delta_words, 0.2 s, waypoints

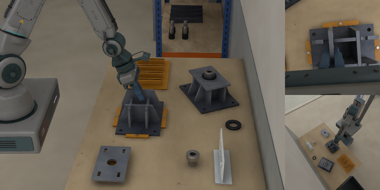R -34 856 1380, 38 92 -3, -10 1 -99, 8. Base. Camera 935, -2 53 85, 100 4 0

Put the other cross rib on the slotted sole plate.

R down 4 close 8 B500500500
